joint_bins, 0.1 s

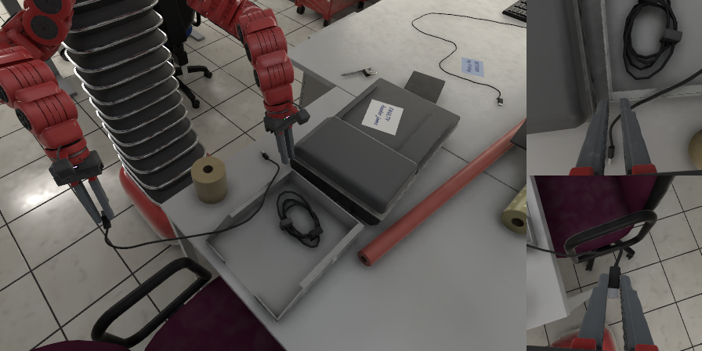R joints 26 4 30 33 62 -32 -144, 515 -362 144, 41 -13 -90, -39 -92 -4, 14. L joints -42 9 29 19 44 -32 -152, 651 76 105, 30 0 -95, 0 -100 0, 14. Torso joints 734. Camera 981 -352 730, -42 43 -80, 69 72 2

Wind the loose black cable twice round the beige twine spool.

128 128 128 128 128 128 128 0 134 127 127 131 133 126 130 44 128
